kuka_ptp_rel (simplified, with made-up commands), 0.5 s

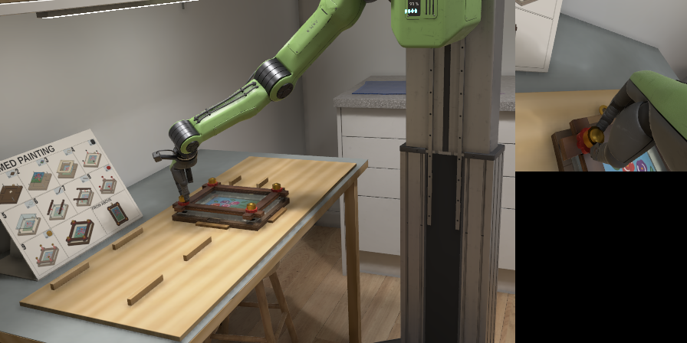R joints 21 38 41 -82 105, 351 -605 81, -6 3 -100, -59 -81 1, 7, tips 11 31 124, 15 62 125, 7 45 62, -10 43 55. Torso joints 887. Base. Camera 1536 530 648, -77 -56 -30, -57 82 -7

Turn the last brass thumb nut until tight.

PTP_REL {A1 2.96, A2 -0.41, A3 -4.67, A4 -0.64, A5 9.55}
GRIP(0.0)
SET_thumb({thumb_x 3.7, thumb_y 0.6, thumb_z -0.3})
SET_base({forward 0.0, left 0.0, turn_left 0.05})
